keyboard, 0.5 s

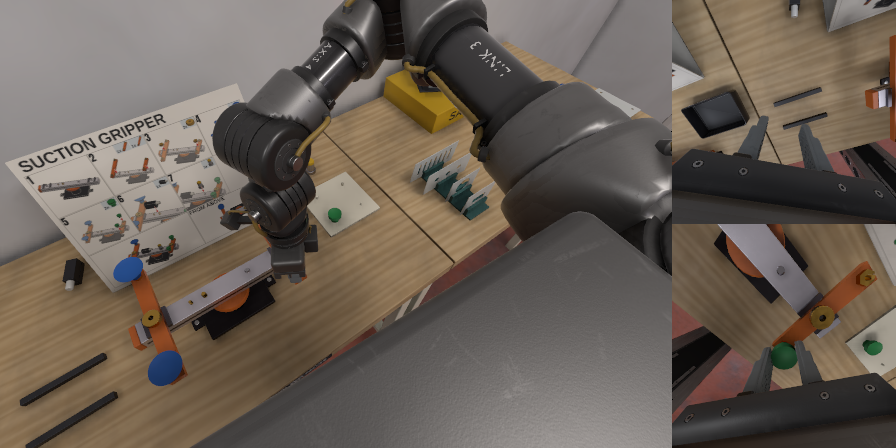R -74 531 264, 0 100 0, -8 0 100, 31. L -535 462 92, 0 100 0, 100 0 4, 43. Base. Head -30 56. Camera 1518, 0 83 56, 100 0 0

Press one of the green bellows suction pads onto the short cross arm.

R> z17
